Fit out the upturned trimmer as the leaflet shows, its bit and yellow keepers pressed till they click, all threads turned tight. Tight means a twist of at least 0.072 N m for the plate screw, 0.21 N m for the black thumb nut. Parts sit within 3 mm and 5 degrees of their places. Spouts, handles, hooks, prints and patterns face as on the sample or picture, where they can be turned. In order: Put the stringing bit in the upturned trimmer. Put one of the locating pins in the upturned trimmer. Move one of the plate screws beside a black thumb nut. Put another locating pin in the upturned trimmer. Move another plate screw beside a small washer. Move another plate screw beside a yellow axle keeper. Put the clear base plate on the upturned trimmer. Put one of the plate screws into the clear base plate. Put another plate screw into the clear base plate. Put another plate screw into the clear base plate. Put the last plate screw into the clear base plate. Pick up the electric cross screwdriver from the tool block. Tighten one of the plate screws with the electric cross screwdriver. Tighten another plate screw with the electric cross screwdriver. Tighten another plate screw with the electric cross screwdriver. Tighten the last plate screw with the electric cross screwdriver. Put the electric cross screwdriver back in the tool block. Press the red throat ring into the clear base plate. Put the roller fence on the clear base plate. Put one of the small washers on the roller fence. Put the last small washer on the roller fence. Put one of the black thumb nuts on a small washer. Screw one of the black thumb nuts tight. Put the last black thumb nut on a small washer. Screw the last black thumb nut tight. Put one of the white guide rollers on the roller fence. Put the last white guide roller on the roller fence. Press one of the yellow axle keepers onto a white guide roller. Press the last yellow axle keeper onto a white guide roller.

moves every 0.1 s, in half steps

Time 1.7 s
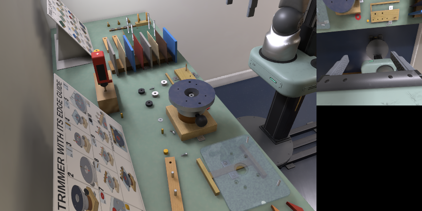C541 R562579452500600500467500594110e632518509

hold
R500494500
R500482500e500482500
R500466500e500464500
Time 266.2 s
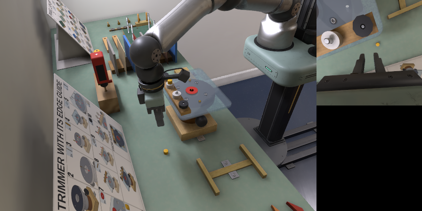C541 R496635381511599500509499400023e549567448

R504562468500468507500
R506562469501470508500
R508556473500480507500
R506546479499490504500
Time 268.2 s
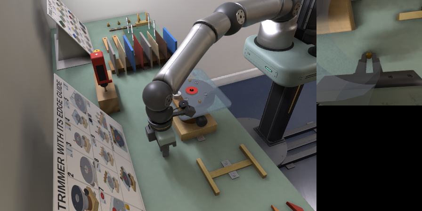C541 R498660373505600502532500405014e551582441

hold
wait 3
R494476501498502499500
R489450504495504496500
R487424510492508491500
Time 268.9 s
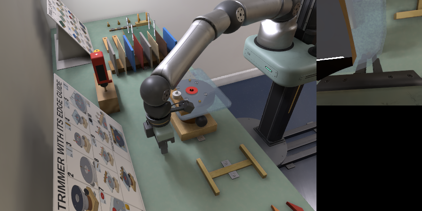C541 R497654374506600500530498405014e550579442

R487408518488512489500
R491398526489514492500
R501398531494516495500
R513404540502516501500
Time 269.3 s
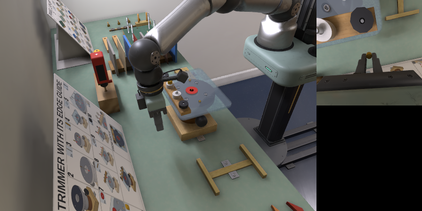C541 R495632379511599491520489403014e548564451

R524410548508516503500
R536420555511516506500
R546438558512514507500
R546460552512510504500
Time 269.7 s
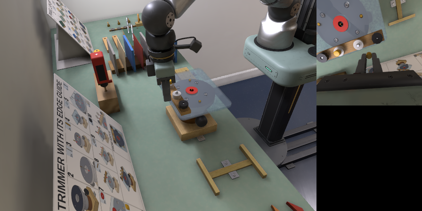C541 R503615391506600497508497400014e556541461

R537480538
R520500520503502500500
R505510506
hold
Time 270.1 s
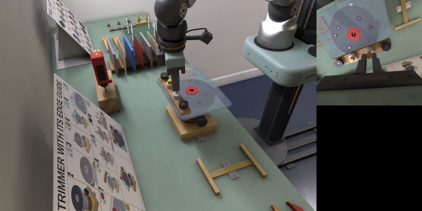C541 R508614396505600500506500400014e559535465

hold
hold
hold
R498502499
R498506499500500503500
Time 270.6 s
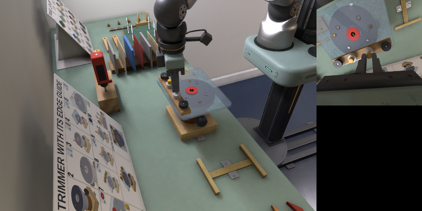C541 R508614396505600500506500400014e559535465

R500516500
R500526500
R500530500
R500528500
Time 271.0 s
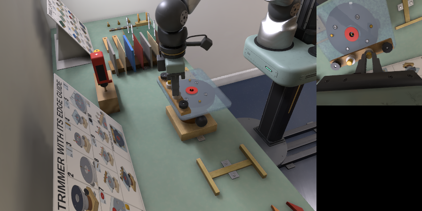C541 R508617396504600500506500400014e559536465

R500530500
R500526500
R500510500
R500498500
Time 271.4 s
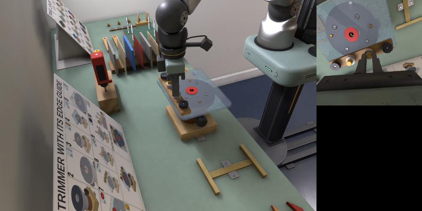C541 R508617396504600500506500400014e559536465

R500494500
hold
hold
hold
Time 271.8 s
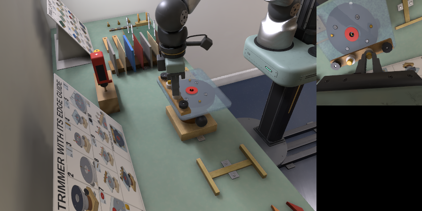C541 R508617396504600500506500400014e559536465

R500516500
R500528500
R499524502
R499522502
